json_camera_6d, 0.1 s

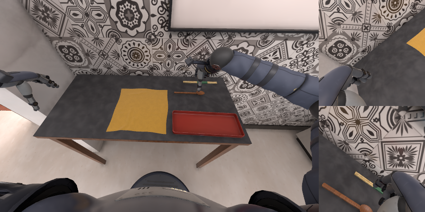R 200 -129 611, 0 60 80, 6 -80 60, 65, tips 15 -8 124, 15 101 125, 6 44 74, -10 40 66, -21 39 59. L -447 -41 458, 0 60 80, -5 80 -60, 96, tips 15 12 123, 21 -106 124, 4 -106 125, -13 -107 122, -28 -104 102. Base. Head 3 53. Camera 546, 0 -60 -80
{"right": {"position": [0.200, -0.129, 0.611], "rotation": [-0.998, -0.044, 0.035, 0.057, -0.801, 0.596], "gripper": 0.065, "thumb": [0.015, -0.008, 0.124], "index": [0.015, 0.101, 0.125], "middle": [0.006, 0.044, 0.074], "ring": [-0.010, 0.040, 0.066], "little": [-0.021, 0.039, 0.059]}, "left": {"position": [-0.447, -0.041, 0.458], "rotation": [0.999, 0.042, -0.031, -0.052, 0.800, -0.597], "gripper": 0.096, "thumb": [0.015, 0.012, 0.123], "index": [0.021, -0.106, 0.124], "middle": [0.004, -0.106, 0.125], "ring": [-0.013, -0.107, 0.122], "little": [-0.028, -0.104, 0.102]}, "base": [0.000, 0.000, 0.000], "head": [0.052, 0.930]}

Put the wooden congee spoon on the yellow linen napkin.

{"right": {"position": [0.200, -0.128, 0.617], "rotation": [-0.998, -0.044, 0.035, 0.056, -0.801, 0.595], "gripper": 0.051, "thumb": [0.015, 0.002, 0.124], "index": [0.015, 0.089, 0.122], "middle": [0.006, 0.044, 0.074], "ring": [-0.010, 0.040, 0.066], "little": [-0.021, 0.039, 0.059]}, "left": {"position": [-0.447, -0.041, 0.458], "rotation": [0.999, 0.042, -0.031, -0.052, 0.800, -0.597], "gripper": 0.096, "thumb": [0.015, 0.012, 0.123], "index": [0.021, -0.106, 0.124], "middle": [0.004, -0.106, 0.125], "ring": [-0.013, -0.107, 0.122], "little": [-0.028, -0.104, 0.102]}, "base": [0.000, 0.000, 0.000], "head": [0.053, 0.930]}
